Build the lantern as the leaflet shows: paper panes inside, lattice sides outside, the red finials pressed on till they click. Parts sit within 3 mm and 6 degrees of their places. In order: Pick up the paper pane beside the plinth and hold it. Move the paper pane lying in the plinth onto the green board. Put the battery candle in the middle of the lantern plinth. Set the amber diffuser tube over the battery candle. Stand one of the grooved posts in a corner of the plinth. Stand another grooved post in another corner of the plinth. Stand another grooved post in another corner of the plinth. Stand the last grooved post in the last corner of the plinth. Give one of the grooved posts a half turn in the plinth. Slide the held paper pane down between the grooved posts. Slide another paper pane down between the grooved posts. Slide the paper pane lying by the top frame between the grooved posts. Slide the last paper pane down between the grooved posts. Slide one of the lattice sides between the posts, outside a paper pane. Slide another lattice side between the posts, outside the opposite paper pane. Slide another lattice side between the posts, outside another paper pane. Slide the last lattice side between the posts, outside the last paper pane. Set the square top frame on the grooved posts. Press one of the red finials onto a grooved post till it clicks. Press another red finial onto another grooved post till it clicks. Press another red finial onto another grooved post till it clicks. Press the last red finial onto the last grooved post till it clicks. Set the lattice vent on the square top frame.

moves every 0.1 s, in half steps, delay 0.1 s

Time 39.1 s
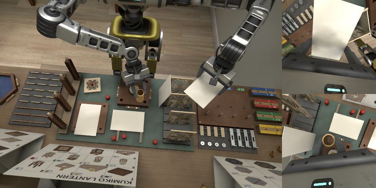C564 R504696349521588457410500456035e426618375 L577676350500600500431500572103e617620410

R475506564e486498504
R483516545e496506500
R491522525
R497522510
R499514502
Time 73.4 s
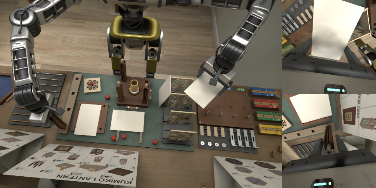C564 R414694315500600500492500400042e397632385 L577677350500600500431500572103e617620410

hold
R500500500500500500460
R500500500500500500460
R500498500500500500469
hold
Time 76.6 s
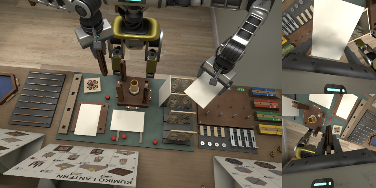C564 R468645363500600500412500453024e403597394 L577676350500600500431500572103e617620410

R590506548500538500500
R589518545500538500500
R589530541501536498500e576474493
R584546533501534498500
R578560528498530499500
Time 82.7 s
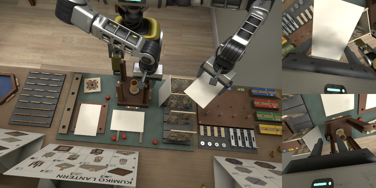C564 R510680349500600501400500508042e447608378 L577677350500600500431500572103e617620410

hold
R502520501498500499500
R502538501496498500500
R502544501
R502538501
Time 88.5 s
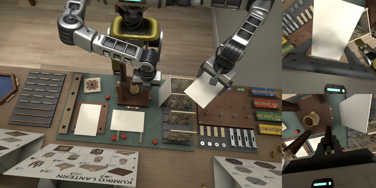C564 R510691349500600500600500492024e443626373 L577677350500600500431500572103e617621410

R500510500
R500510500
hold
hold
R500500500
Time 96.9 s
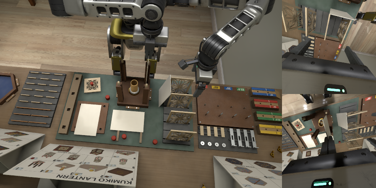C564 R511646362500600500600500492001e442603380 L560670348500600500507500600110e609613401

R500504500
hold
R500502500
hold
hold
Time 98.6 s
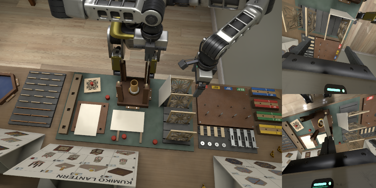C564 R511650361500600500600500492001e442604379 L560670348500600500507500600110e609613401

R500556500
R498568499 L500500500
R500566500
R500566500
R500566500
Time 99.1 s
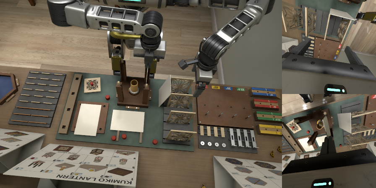C564 R511663361500600500600500493001e441610377 L560670348500600500507500600110e609613401

R500566500
R500566500
R499564502
R500558500e500520496
R500542500
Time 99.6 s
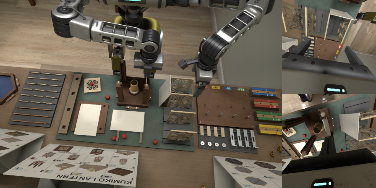C564 R511682362500600500600500492001e440619374 L560670348500600500507500600110e609613401

R500524500
R500512500
hold
R500502500
hold
R500500500
hold
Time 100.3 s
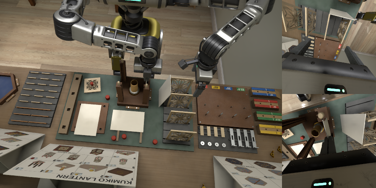C564 R511688362500600500600500492001e441621374 L560670348500600500507500600110e609613401

hold
hold
R500500500500500500515
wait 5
R500468500 L490498502498530504460
R496438500 L479496505494558506460
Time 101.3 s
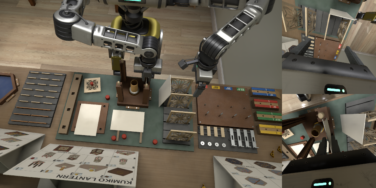C564 R511688362500600500600500492016e441621374 L560670348500600500507500600110e609613401

R480430499 L475502509493570510460
R458438498 L472512510493574510460
R429452497 L468520508491576509460e507510504
R406466498 L468524510491576509490e503510499
R394476498 L467528512493574510500e502514496
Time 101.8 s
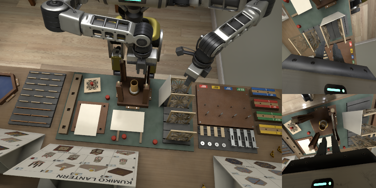C564 R502672361500600500600500492016e431613376 L553672350491599496565509576026e611616401

R393482498 L467532512493574510500e503518495
R394484496 L467534512492574511500e498518490
R392486495 L466536514493572510500e496516486
R391490497 L468540513494558508500e494514486
R391494497 L475538509494542506500
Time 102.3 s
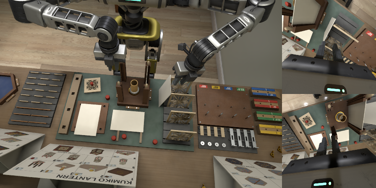C564 R473666360501600500600499493016e405613384 L544681353479598499597520516025e611620399

R391494497 L486524504496522503500
R393496498
R393500498e436514561
R394504496e446514560
R405506495e457518552 L500500500
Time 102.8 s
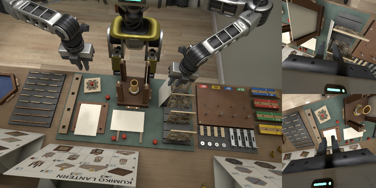C564 R443665359500600500600500493016e384617400 L540686354477597501597523496025e610622397

R418512497e465520545
R437520499
R458524498
R479516498
hold
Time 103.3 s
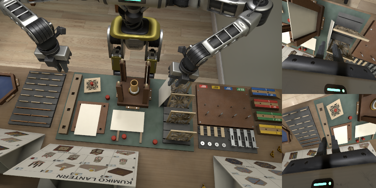C564 R423669359500600500600500493016e375622411 L540686354477597501597523496025e610622397

hold
hold
L497516501
L493530501500502500500
R500500500 L492534502
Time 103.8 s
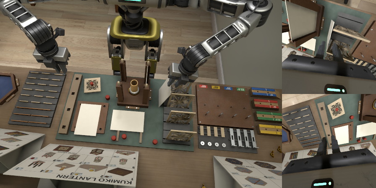C564 R423670358500600500600500492016e375623412 L540689355477597501597523496025e610622397

L493530501
L493528501
L493526501
L496516500
hold
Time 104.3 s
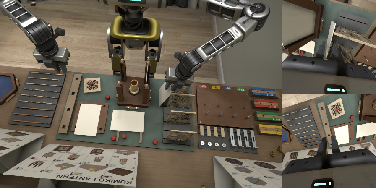C564 R423670358500600500600500493016e374623412 L538696355477597501597523495025e608625394

hold
L500500500500500500476
hold
hold
hold
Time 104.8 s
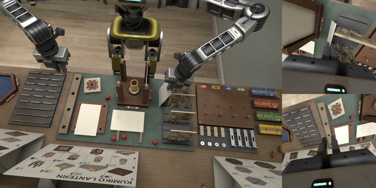C564 R423670358500600500600500492016e374623412 L538697355477597501597523495001e608625394

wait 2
L496478500
L491452500
L491426500e499470506
L495410502e499462511
L492402502
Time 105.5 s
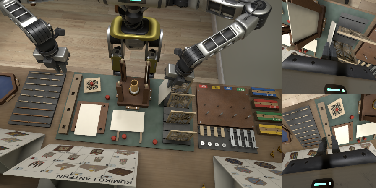C564 R423670358500600500600500492016e374623412 L536687355477597501597523496001e608622394

L487402502499500497500
L484402501500500496500
L480402503
L473404504500502496500e469450490
L463408505500502496500e459444487
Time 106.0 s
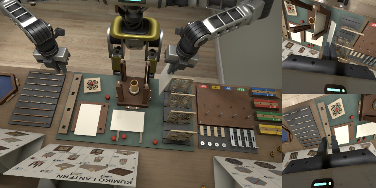C564 R423670358500600500600500492016e374623412 L533660355479598501598521495001e604612395

L453412507501502494500e450446483
L446420508499500493500e442448481
L434430510500500491500e432446480
L423442513500502491500e423448479
L414458513500502491500e414454479
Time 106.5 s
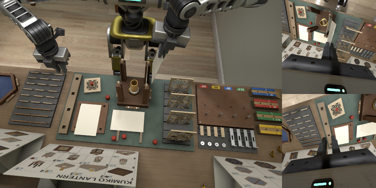C564 R423670358500600500600500492016e374623412 L520637357486599501599514494001e590596390

L409474513498502490500e408462481
L407490514498502490500e404472481
L406506516500502491500e405482483
L416522514500502491500e413490485
L429532510500502491500
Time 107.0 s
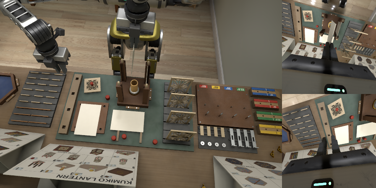C564 R423670358500600500600500492016e375623412 L495631361495600501600505492001e565587385

L449536507
L466536505
L485530503500500500500
L495522502
L500512500
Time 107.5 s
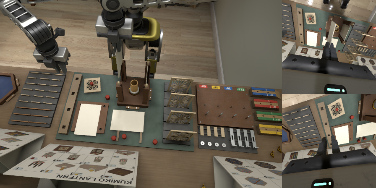C564 R423670358500600500600500493016e375623412 L482640363500600501600500492001e552588382

hold
hold
L500500500
hold
hold
L502510496500498500500
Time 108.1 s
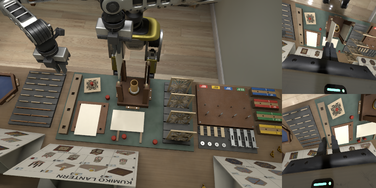C564 R423670358500600500600500492016e374623412 L482642363500600501600500492001e552589381

L506520494500496500500
L503522495
L496516498500502500500
L496510500
hold
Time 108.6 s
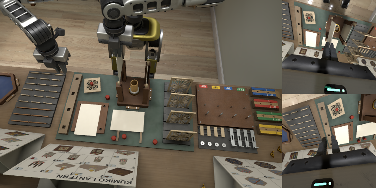C564 R423670358500600500600500492016e374623412 L482646362500600501600500492001e552591380

hold
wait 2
L501500503500498500500
L502502505500496500500
L501502503
L499504497500502500500
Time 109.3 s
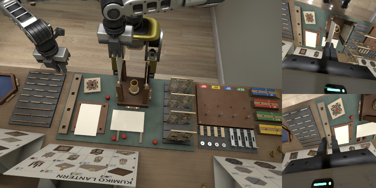C564 R423670358500600500600500492016e374623412 L482647363500600501600500494001e552591380

hold
hold
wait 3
L500502500
L500506500
L500510500e498496504
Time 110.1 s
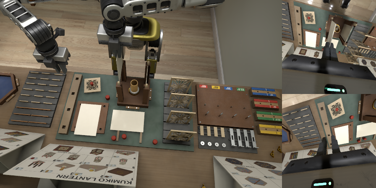C564 R423670358500600500600500492016e374623412 L482647362500600501600500493001e552591380

L500510500e499496502
L500510500
L500510500
L500508500
hold
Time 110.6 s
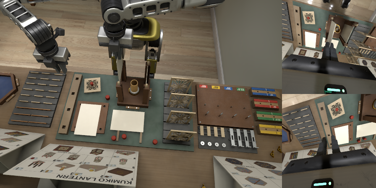C564 R423670358500600500600500493016e374623412 L482650362500600501600500493001e552591379

hold
L500500500
hold
L500516500
L500542500
L500560500
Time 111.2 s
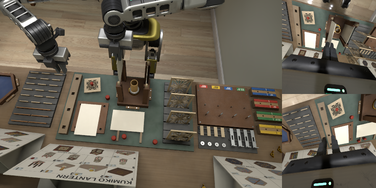C564 R423670358500600500600500492016e374623412 L482653363500600501600500493001e552592379

L501566498
L500566500
L500566500e492520489
L500568500
L500566500
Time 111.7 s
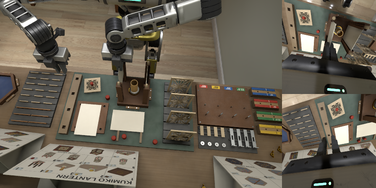C564 R423670358500600500600500492016e374623412 L482671362500600501600500493001e551598375

L500564500
L500562500
L500552500
L500534500
L500518500
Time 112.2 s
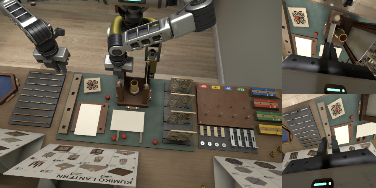C564 R423670358500600500600500492016e374623412 L482687362500600501600500493001e549605371

hold
hold
hold
L500500500
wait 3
L500500500500500500515
hold
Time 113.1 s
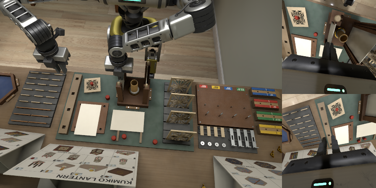C564 R423670358500600500600500492016e374623412 L482688362500600501600500493001e549606371

hold
hold
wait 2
R516524486500500500540 L501472498
R533548472500500500540 L504444497
R541570465500500500540 L514434496
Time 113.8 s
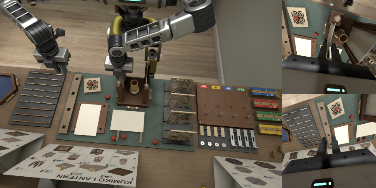C564 R424672357500600500600500492030e375623410 L482686363500600501600500493016e549605371

R539584464500500500540 L528438494
R537592468500500500540 L556450489
R536594470 L581464484e577482521
R536596470 L595474483e584488524
R534594470 L597480483e585496527
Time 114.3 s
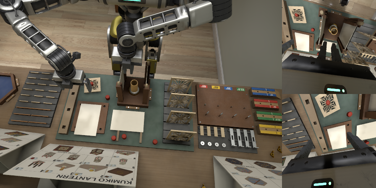C564 R434694348500600501600500492110e383631398 L494671360499600501600501493016e562599376

R529588475498498499500 L596484481498500499500
R525578479e530532473 L596486481
R517562484e524526481 L598488482
R510548489e519520485 L598492482
R505528496 L598494482
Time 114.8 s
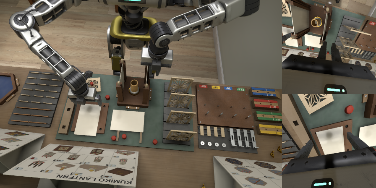C564 R442717342500600501600500493110e392640389 L520666355499600500600501493016e586600384

L598496482
L598498482
L594502480e549522540
L584508483
L571512486
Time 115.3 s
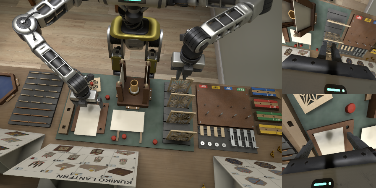C564 R442720342500600500600500493110e393641388 L547666350499600500600501493016e603608396

L553520490
L536524492
L518516496
hold
hold
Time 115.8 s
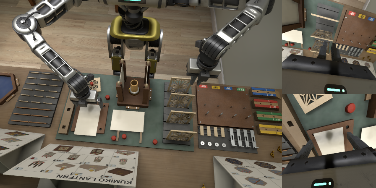C564 R442720341500600500600500493110e393641388 L560670348500600500600500493016e609613400

hold
hold
R500512500
R498526499499500502500
R498528499 L500500500
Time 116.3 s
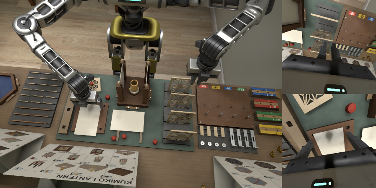C564 R442722342500600500600500493110e393642388 L560670348500600500600500493016e609613400

R498522499
R500514500
hold
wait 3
R500502500
R500504500
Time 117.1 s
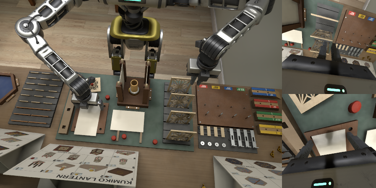C564 R442726341499600500600501493110e394644388 L560670348500600500600500493016e609613400

R500506500
R500506500
R500506500
hold
R500500500
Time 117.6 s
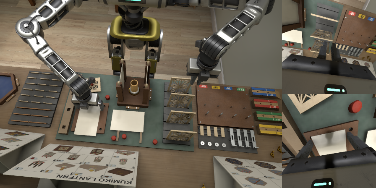C564 R442727341500600499600500493110e394645388 L560670348500600500600500493016e609613400

hold
hold
hold
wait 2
R500500500500500500482
R499500502
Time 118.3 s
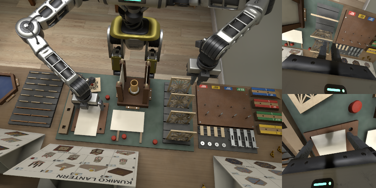C564 R442727341499600500600501493110e394645388 L560670348500600500600500493016e609613400

hold
hold
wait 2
R500476500
R498454499502506501500
R496450500503526506500
